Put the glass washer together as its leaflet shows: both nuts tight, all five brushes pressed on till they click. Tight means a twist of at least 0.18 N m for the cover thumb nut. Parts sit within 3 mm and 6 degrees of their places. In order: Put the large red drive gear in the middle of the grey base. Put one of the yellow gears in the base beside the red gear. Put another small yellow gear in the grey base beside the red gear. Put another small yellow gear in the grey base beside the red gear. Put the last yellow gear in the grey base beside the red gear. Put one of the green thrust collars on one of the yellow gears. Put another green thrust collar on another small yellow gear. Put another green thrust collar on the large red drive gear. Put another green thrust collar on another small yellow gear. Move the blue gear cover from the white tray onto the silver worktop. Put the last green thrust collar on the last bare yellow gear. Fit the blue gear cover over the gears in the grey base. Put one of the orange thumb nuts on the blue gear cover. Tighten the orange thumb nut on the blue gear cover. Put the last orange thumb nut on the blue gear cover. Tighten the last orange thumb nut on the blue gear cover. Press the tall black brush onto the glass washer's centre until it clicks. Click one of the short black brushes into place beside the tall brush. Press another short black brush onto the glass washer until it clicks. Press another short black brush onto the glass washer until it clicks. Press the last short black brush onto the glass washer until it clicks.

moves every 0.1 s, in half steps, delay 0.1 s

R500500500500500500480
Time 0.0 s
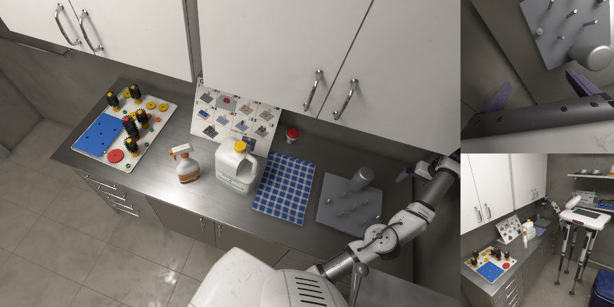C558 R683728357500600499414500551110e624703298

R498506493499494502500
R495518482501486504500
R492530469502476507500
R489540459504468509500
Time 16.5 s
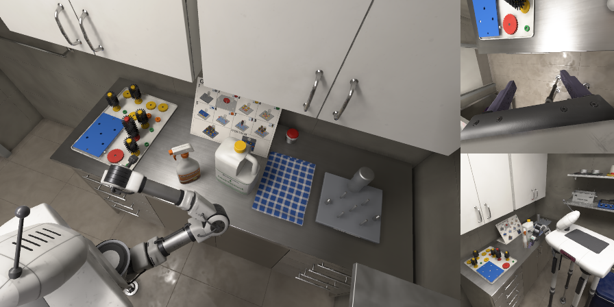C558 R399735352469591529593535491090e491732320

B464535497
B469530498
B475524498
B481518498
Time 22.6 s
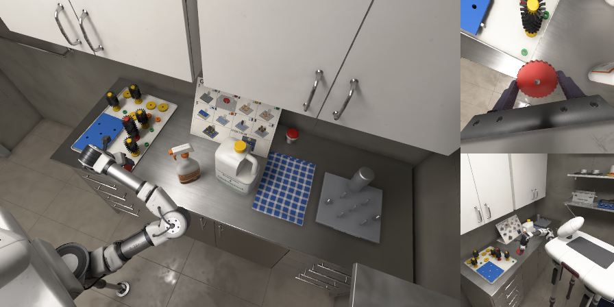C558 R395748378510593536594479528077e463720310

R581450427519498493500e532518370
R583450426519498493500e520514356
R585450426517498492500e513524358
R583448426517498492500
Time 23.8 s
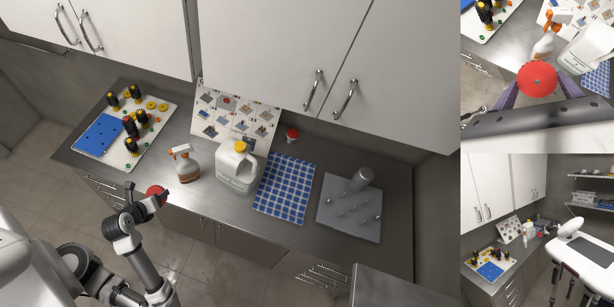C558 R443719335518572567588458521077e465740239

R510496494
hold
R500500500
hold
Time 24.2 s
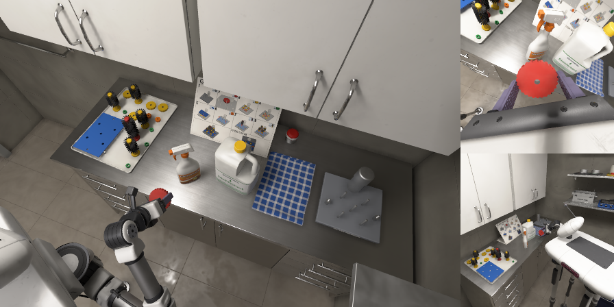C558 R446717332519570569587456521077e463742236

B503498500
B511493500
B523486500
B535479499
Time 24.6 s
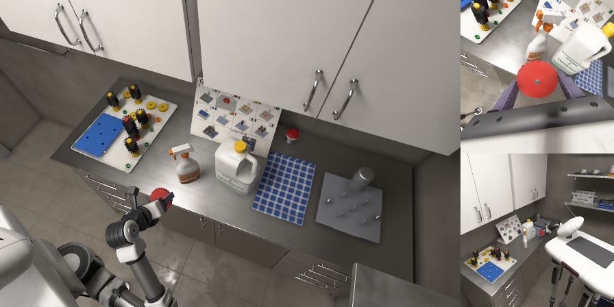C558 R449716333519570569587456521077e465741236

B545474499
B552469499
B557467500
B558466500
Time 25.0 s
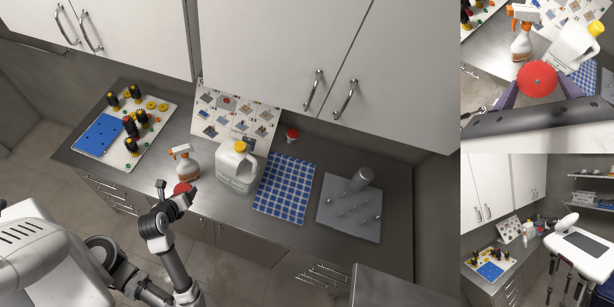C558 R466717339519570569587456521077e483741242

B556467499
B550470499
R499498498502500501500 B543474499
R498498499 B533480500
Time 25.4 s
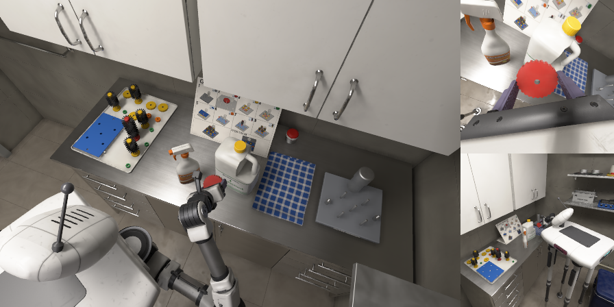C558 R495717348519570569588457521077e508741250

B521487500
B509495500
B503496500
B504492500
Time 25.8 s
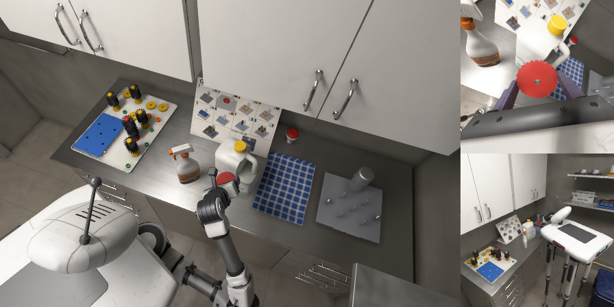C558 R503717350518570569588457520077e519742254

B508484500
B512477499
B515471499
B518466499
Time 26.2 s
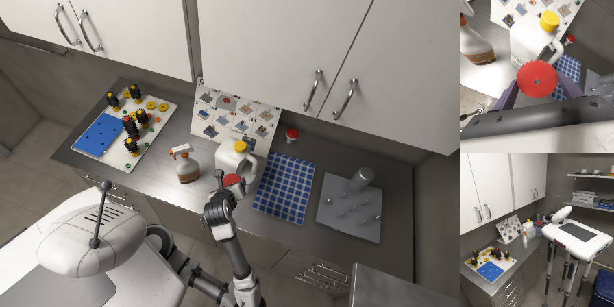C558 R509717349519570569588456520077e525742252

B520462500
B521459500
B522457499
B522456499
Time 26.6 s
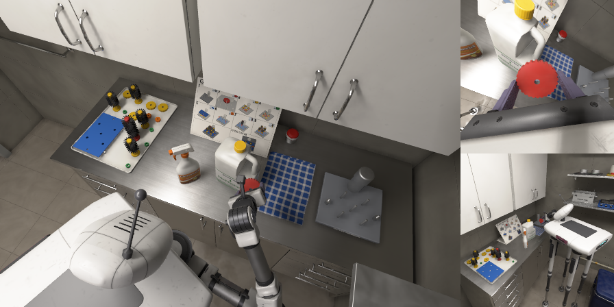C558 R527717344519570569588457520077e541742248

B522456499
B522457500
B521460499
B519464499
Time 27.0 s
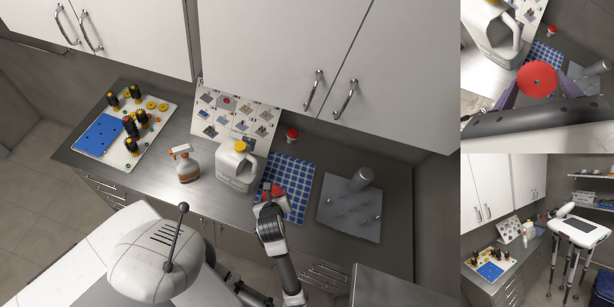C558 R547717339519570569588457520077e560742243

B516468499
B513473500
B510480500
B507487500
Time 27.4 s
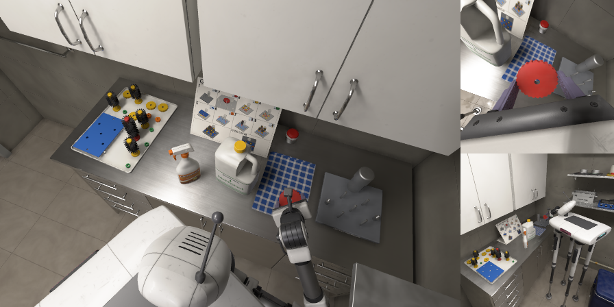C558 R561717335519570569588457520077e575742239

B504493500
hold
hold
hold
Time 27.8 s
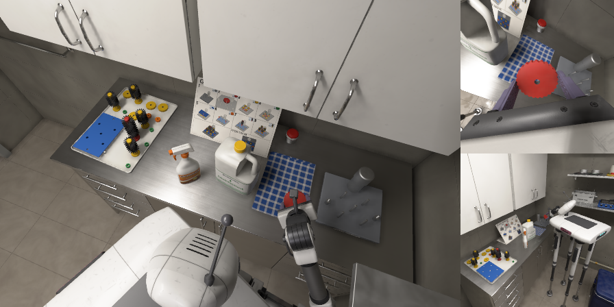C558 R564717335519570569588457520077e579742238

hold
hold
R523504515493496502500
R547510534486490504500
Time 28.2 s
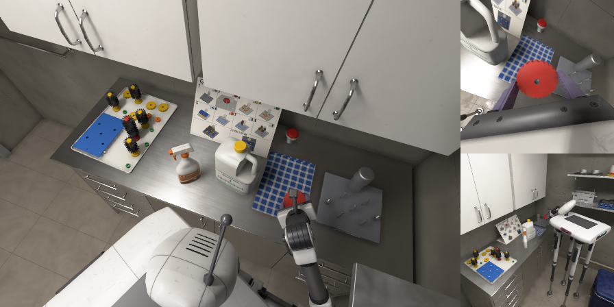C558 R564717335519570569588457520077e579742238

R571518551479484507500
R586526557476484506500e519474545
R594536557474484505500e513462541
R595544554472486503500e514468546
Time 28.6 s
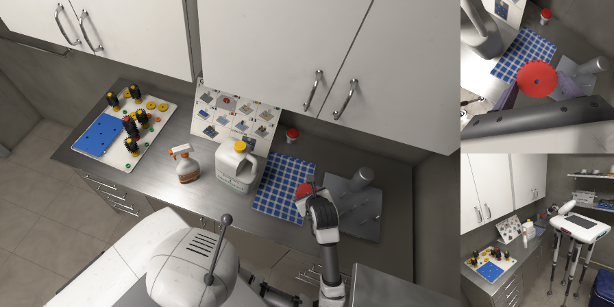C558 R578721345508581559587465536077e583739246

R594552549472486503500e512464547
R594558543472486503500e508464540
R597564533474488503500e508472544
R597568525473488501500e509474550
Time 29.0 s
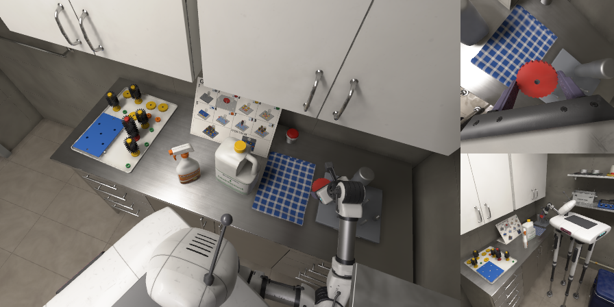C558 R597731354500591542583476550077e585732255

R597570517471490498500e505472547
R598570505471490498500e505476549
R602568493471492498500e502474551
R603564481469492498500e500472552
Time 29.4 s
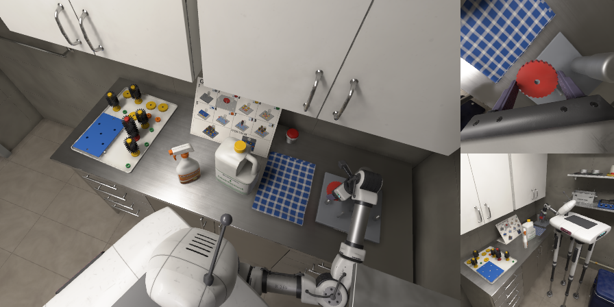C558 R617745357497597524579488560077e587727265

R603554466471492494500e502480552
R595544458472492494500e502492551
R573536462479496494500e504500538
R546528476485498496500e500500523
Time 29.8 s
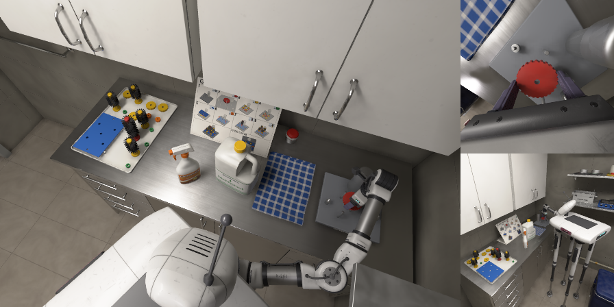C558 R636756351498600505575498566077e587724276

R520516487
hold
hold
hold
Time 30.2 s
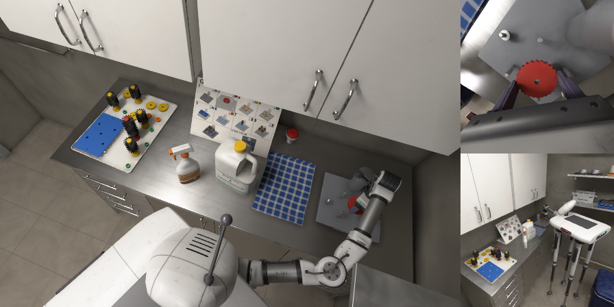C558 R640759349500600500575500566077e587724279

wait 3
R503506503
R506514508500498500500
R505528505
R501538502
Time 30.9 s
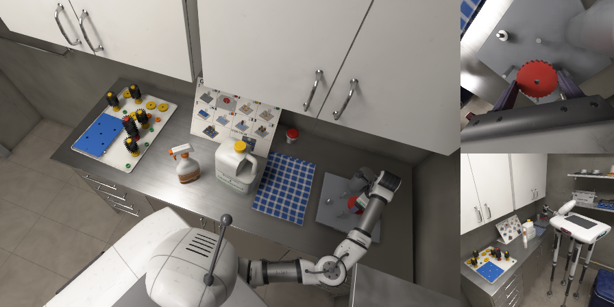C558 R641760349500600500575500566077e587724280

R500554500
R500564500
R500560500
R500546500
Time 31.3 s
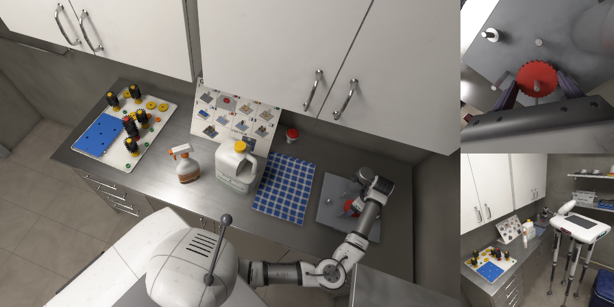C558 R641770350500600500575500567077e588729278

R500526500
hold
hold
R500500500501500498510
hold
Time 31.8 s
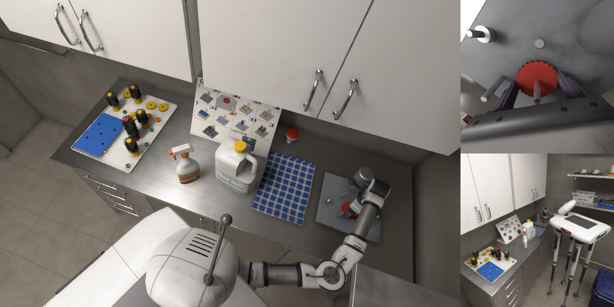C558 R641776350500600500575500567077e589732277

hold
hold
hold
hold
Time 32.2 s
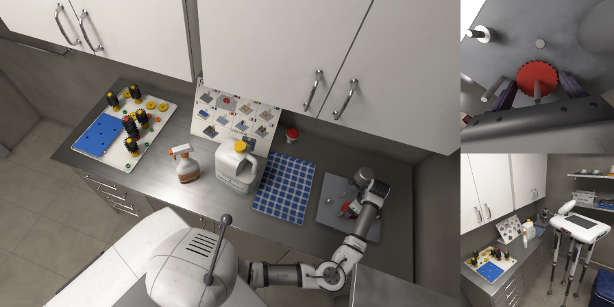C558 R641776350500600500575500567087e589732277

hold
hold
R500498500
hold
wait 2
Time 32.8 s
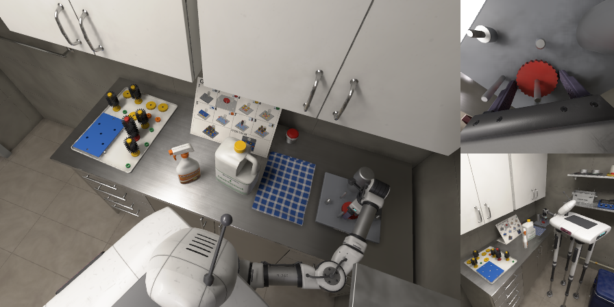C558 R641776349501600500575499567087e589732277

R500482500501500498481
R499466502502498494500
R497458503504494487500
R495464505506492479500
R494462507508490471500
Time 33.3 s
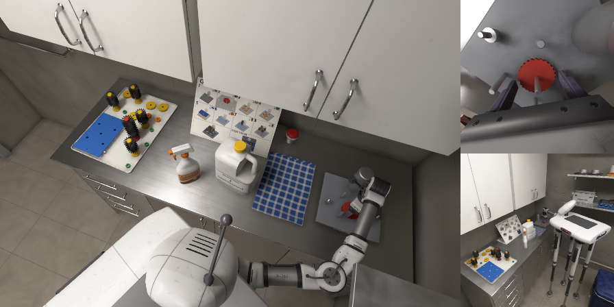C558 R641771350505600501573495568076e588729275

R493458509509488467500
R492456508510488465500
R491456510510488465500
R491456510510488465500
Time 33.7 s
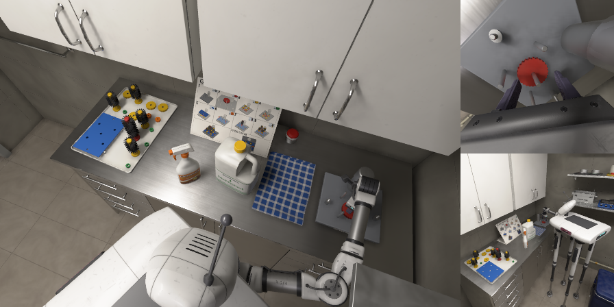C558 R640763351526596508565476572068e586725266

R491456510510486465500
R492454508510486465500
R492454508510488465500
R492454508510488465500
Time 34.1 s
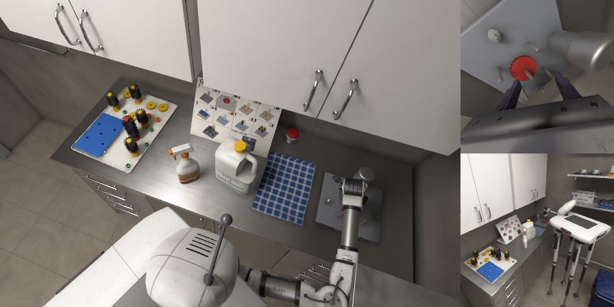C558 R638755353545588517552459575068e583721257

R489454509510488465500
R489452509510488465500
R489454509510488465500
R489454509510486465500e490506470
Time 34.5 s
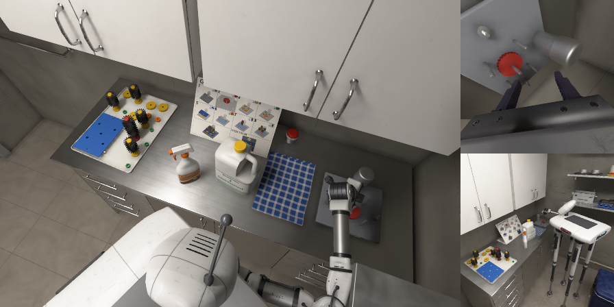C558 R636745355565571529530442575068e580719250

R489456509509488467500
R490464506507490475500
R492474506505492481500
R495486503
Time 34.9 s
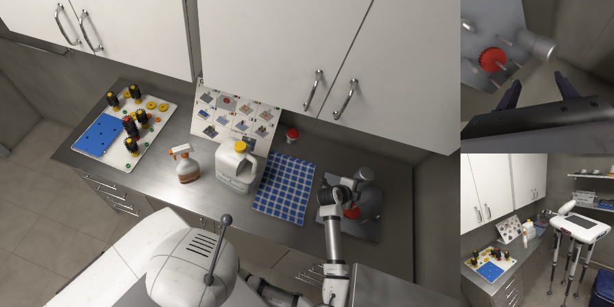C558 R634736357575553538510433573068e578720245

hold
hold
hold
R500496500
R500486500e500486500
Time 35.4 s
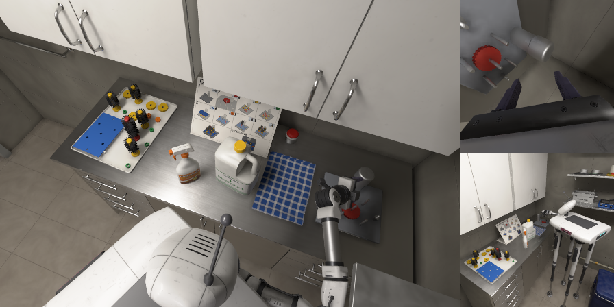C558 R633734357577549541506431572068e578720244

R500470500e500470500
R500454500e500456500
R500444500e498450499
R500448500e498452499
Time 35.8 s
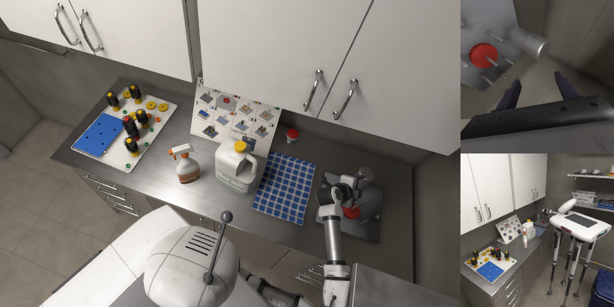C558 R633729357577550541506431572068e578715244

R500456500e500458500
R500462500e500460500
R500464500e500462500
R500464500e500462500
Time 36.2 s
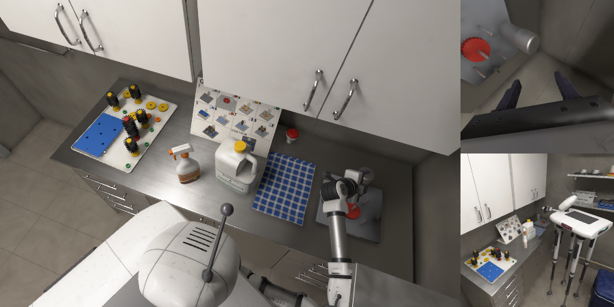C558 R633719357577550541506431573068e578705244

R500460500e500462500
R500462500e500462500
R500464500e501464498
R500474500e502466499
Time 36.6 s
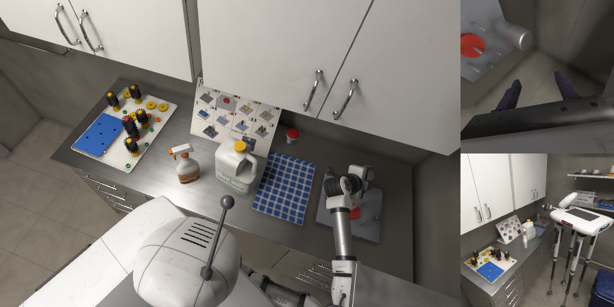C558 R633712357577550541506431572068e578698244

R500486500
hold
hold
hold
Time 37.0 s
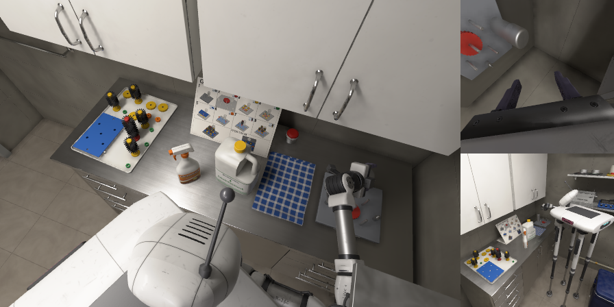C558 R633708357577550541506431572068e578693244

hold
hold
B500501501
B499504502
B499508505
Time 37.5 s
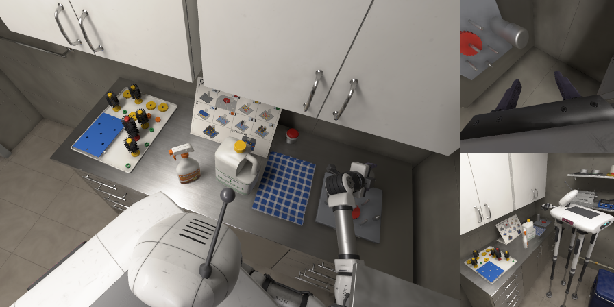C558 R633708357577550541506431572068e578693244

B498512508
B498515511
B498519513
B497523516
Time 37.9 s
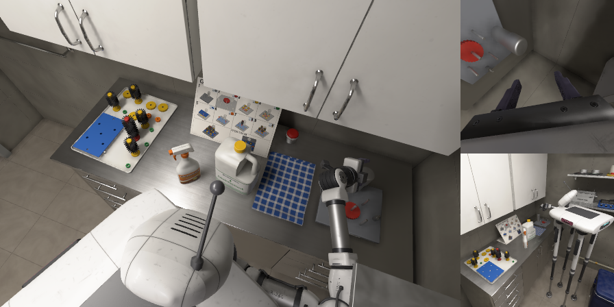C558 R627708363576550542504431573068e574693249

B496527518
B496530521
B496533523
B495535525
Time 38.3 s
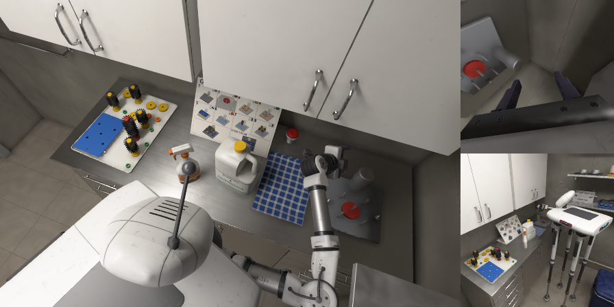C558 R611708377574550546501431573068e565693260

B494538526
B494541528
B494543530
B493544531
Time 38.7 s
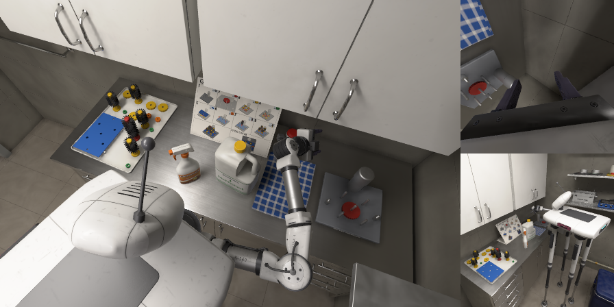C558 R588708396570550551496431573068e550693276

B493545532
B493547532
B493548533
B493548533
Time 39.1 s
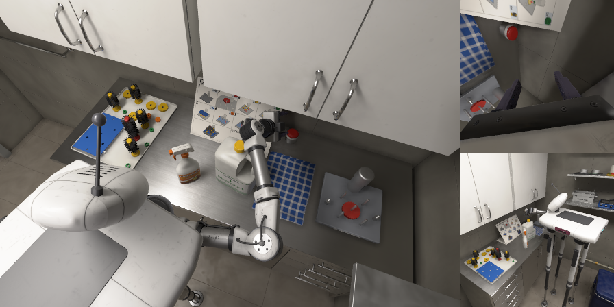C558 R557708416565550557489431572068e530693294

B492547533
B493547533
B493547533
B493546532
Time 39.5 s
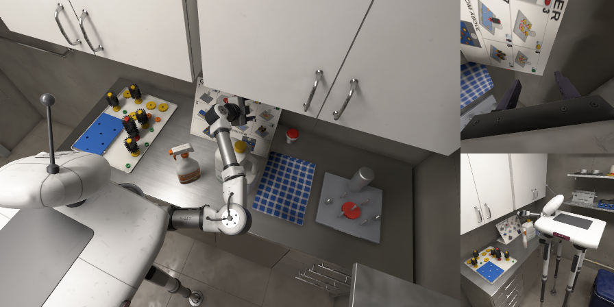C558 R523708435560550563482431571068e508693310

B493544531
B494542529
B494540528
B494538527
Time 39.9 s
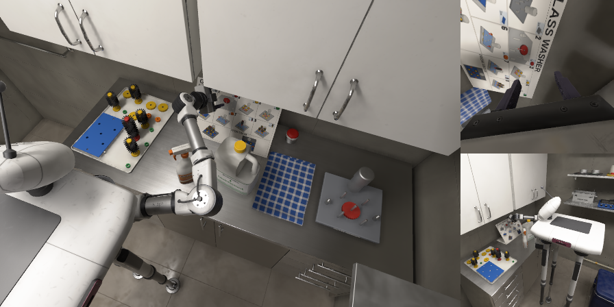C558 R490707450554549568476431569068e485693324

B495536525
B496533523
B496530520
B496526518
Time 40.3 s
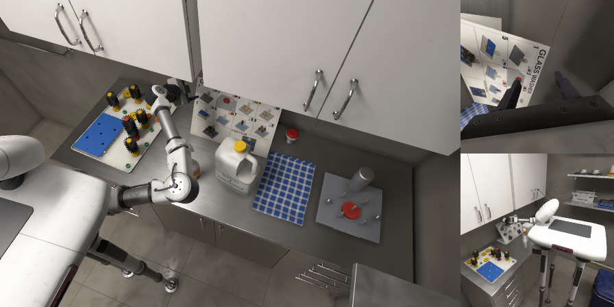C558 R462707459549549572471431567068e466693334

B497523516
B497519514
B498516511
B499511508
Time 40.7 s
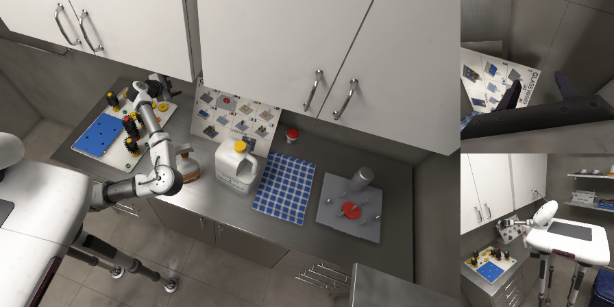C558 R443708464546549574468431565068e454693339

B499507505
hold
hold
hold
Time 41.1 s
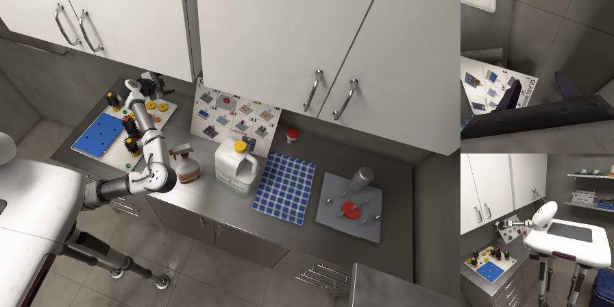C558 R437708466544550575467431565068e449693341

hold
hold
hold
hold
